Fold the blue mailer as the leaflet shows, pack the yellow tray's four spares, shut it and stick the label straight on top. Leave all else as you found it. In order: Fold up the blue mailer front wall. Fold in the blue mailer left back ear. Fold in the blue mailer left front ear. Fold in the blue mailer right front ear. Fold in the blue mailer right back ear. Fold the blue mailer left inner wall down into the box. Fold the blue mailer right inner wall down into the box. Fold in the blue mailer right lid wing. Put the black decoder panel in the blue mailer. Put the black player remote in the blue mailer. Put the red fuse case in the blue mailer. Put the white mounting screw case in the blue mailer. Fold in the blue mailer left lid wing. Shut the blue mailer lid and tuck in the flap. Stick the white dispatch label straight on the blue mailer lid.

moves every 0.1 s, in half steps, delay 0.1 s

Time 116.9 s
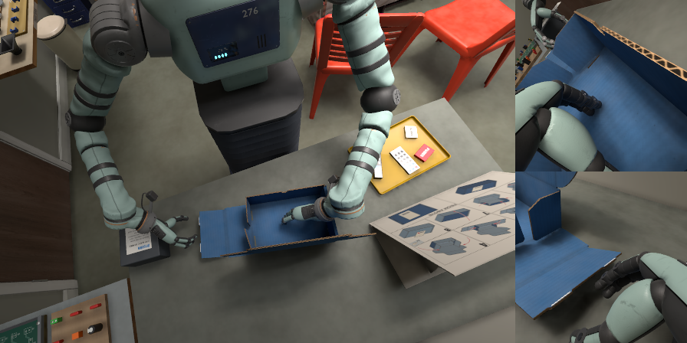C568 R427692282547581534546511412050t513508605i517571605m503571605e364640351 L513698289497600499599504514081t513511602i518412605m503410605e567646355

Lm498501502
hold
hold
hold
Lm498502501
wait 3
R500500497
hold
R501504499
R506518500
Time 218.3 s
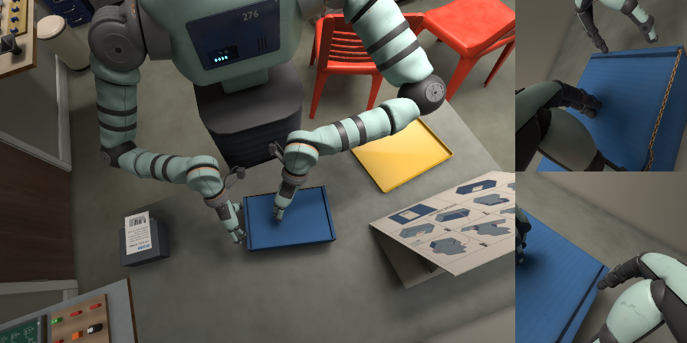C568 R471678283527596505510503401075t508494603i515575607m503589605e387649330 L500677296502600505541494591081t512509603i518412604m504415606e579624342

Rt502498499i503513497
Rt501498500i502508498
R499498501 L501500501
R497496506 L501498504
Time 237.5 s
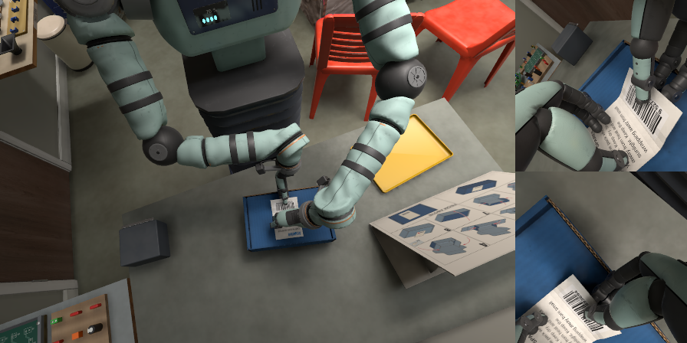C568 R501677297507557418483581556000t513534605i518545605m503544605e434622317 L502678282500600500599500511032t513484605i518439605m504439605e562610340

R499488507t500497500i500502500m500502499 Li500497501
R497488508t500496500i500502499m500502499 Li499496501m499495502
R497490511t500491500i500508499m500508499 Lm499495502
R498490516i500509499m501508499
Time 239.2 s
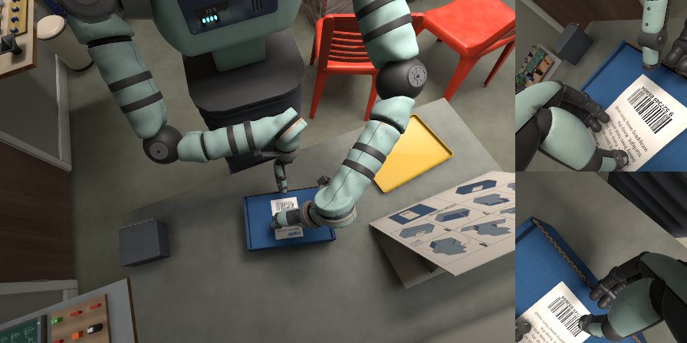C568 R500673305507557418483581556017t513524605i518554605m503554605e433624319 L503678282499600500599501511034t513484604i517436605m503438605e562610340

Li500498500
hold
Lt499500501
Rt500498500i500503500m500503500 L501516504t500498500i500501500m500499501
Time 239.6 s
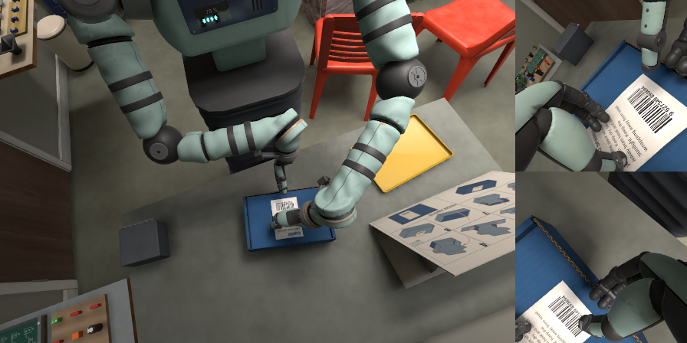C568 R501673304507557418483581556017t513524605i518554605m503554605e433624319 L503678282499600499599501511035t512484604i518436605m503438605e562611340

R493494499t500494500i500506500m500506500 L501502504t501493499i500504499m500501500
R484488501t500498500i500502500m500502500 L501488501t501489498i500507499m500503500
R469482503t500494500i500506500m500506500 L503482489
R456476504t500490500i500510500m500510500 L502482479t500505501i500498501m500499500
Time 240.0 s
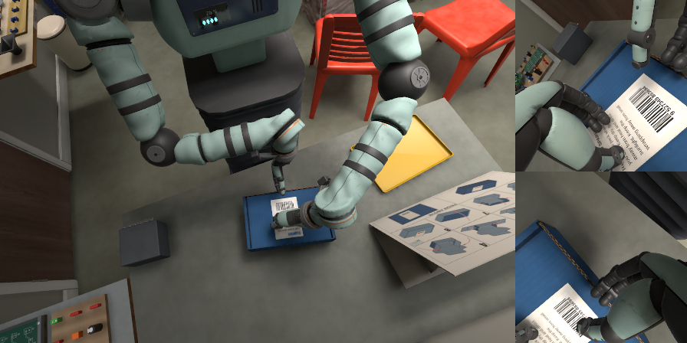C568 R498672304507558419483581556025t513521605i518558605m503558605e432624318 L503677282500600500599500511024t513477603i518441604m503439605e563610340

R441474497t500485500i500515500m500515500 L500492477
R429472488t500487500i500512500m500512500e434496490 L499502479
R424472482e427492491 L500510486
R424474480e425486489 L499514496
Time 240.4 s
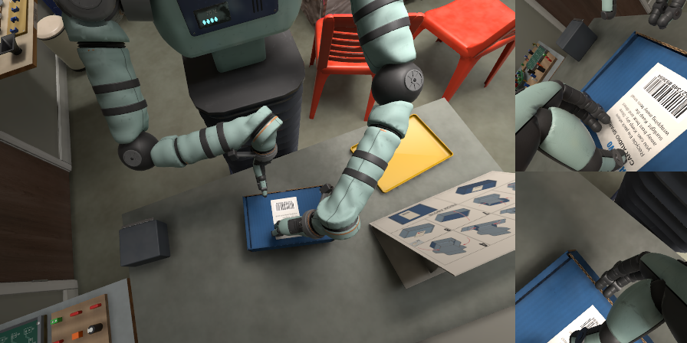C568 R485666302508558419483581556053t512506605i518573605m503573605e419624316 L503677276500600501599500511032t513483604i518438605m503438605e559609337

R425476478e425480492 L500514500
R425476478 L500512503
R429476480 L501500504m500499501
R438480480 L501488510i500498500
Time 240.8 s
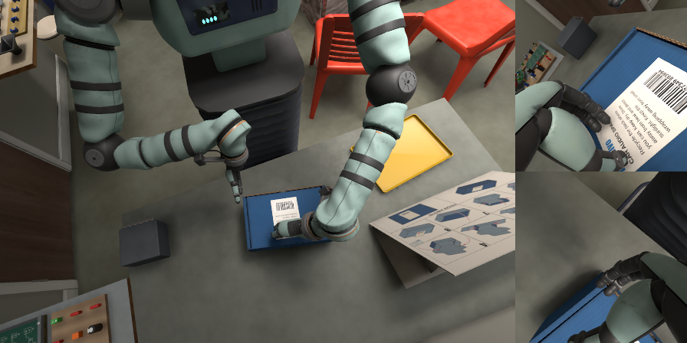C568 R468661298508558419483581556057t512504605i518574605m503574605e402619314 L503678276500600500599500511033t512484604i518439605m503438605e556609337

R455484485 L498482538
R470488493 L494484573
R487492501 L492494595
L492502592e549506536
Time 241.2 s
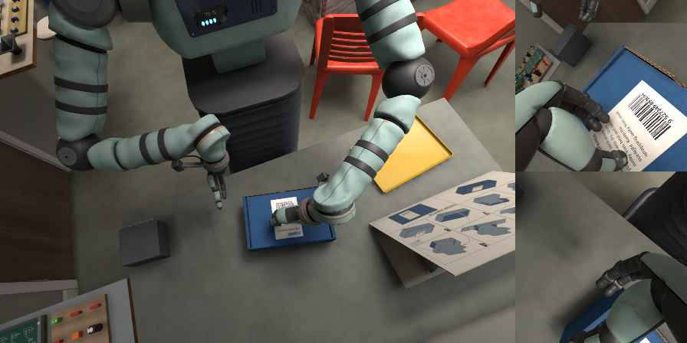C568 R459658294507558419483581556057t512504605i518574605m503574605e391614314 L502676286501600500599499511034t512484604i518437605m503437605e565609341

L497510557i500501500
R500498500 L498516518
L499516501
L497514500
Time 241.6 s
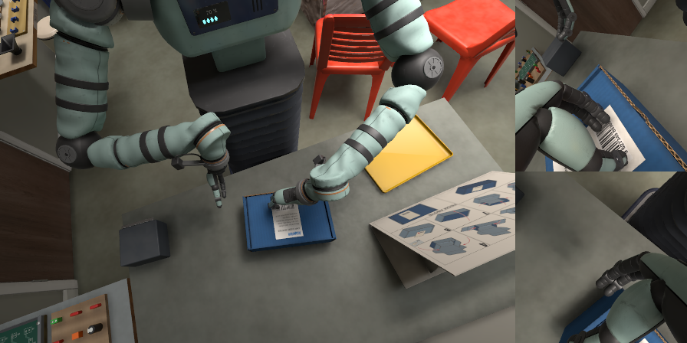C568 R459658295507558419483581556057t512504605i518574605m503574605e391614314 L501679296500600500599500511034t513484604i518438605m503437605e572611346

L500512503
L503508503t500502500i500496500m500496501
L503494503m500495501
L503478503t500504500i500494500m500494501
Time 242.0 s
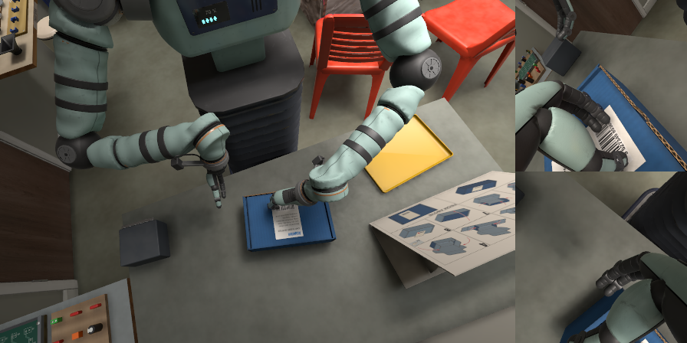C568 R459658295507558419483581556057t512504605i518574605m503574605e391614314 L501679296500600500599500511035t512485604i518437605m503438605e571611346

L503468500t500508500i500492500m500490500
L507468499t500512500i500488500m500488500
L523466495t500512500i500488500m500488500
L541462488m500493500
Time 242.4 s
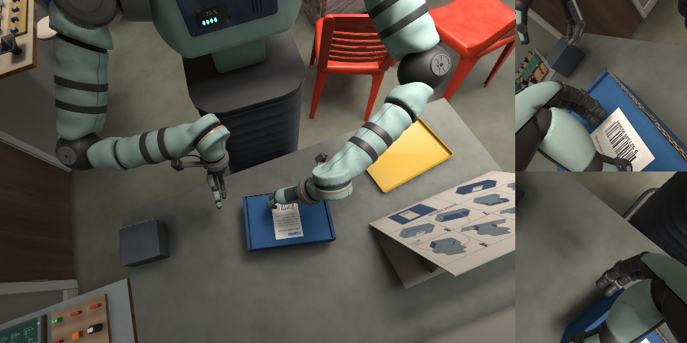C568 R459658294507558419483581556057t512504605i518574605m503574605e391614314 L503673295500600500599500511056t512494604i518426605m503426605e574609346

L562466478i500497500
L579474472
L588478470
L588480470
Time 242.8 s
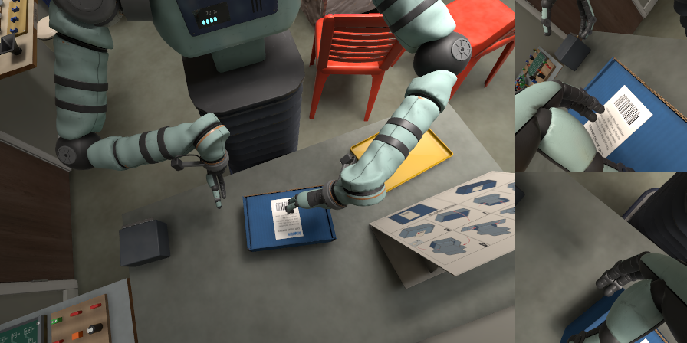C568 R459658294507558419483581556057t512504605i518574605m503574605e391614314 L518667290500600500599500511067t512500604i518421605m503421605e580604347

L581482471
L571484475
L552486482
L531490489
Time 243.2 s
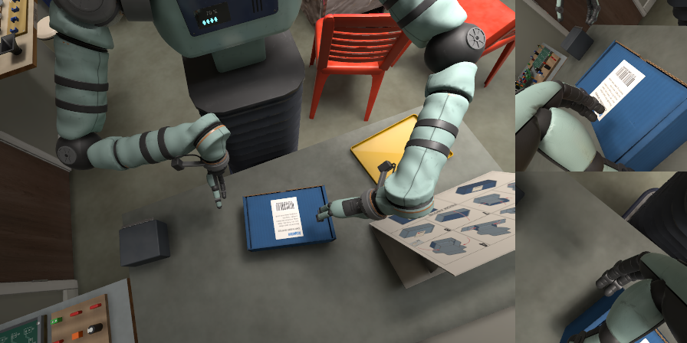C568 R459658294507558419483581556057t512504605i518574605m503574605e391614314 L535663284500600500599500511067t512500604i518421605m503421605e584600348

L514494494
hold
L500496503
hold
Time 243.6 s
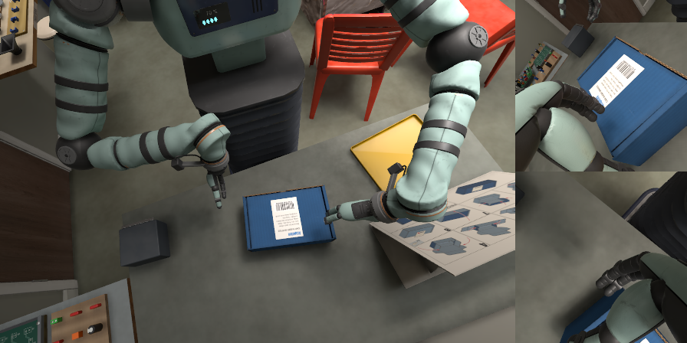C568 R459658294507558419483581556057t512504605i518574605m503574605e391614314 L538663282500600500599500511067t512500604i518421605m503421605e584599348

hold
hold
R500498503 L496498501
R500498506
hold
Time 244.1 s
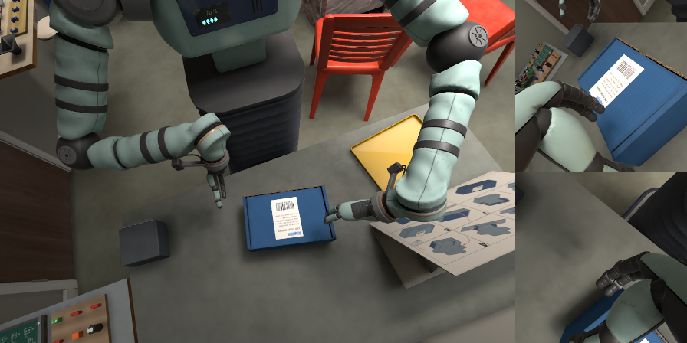C568 R459658295507558419483581556057t512504605i518574605m503574605e391614314 L538663282500600500599500511067t512500604i518421605m503421605e584599348

hold
hold
hold
hold
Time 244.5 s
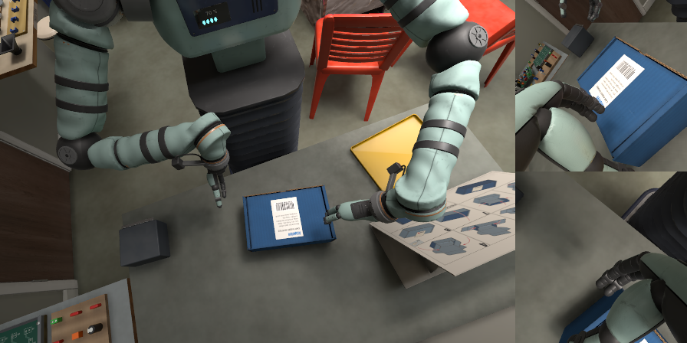C568 R459658295507558419483581556057t512504605i518574605m503574605e391614314 L538663282500600500599500511067t512500604i518421605m503421605e584599348

hold
hold
hold
hold
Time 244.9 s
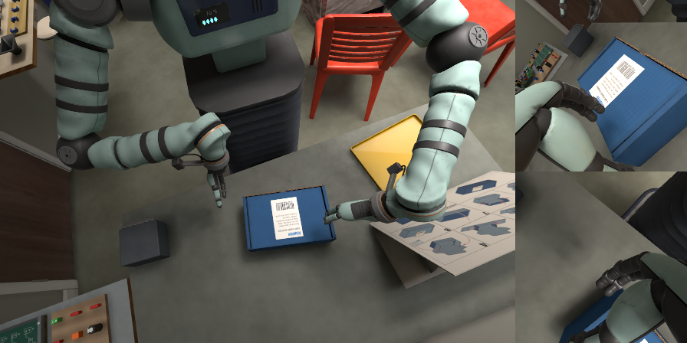C568 R459658295507558419483581556057t512504605i518574605m503574605e391614314 L538663282500600500599500511067t512500604i518421605m503421605e584599348

done
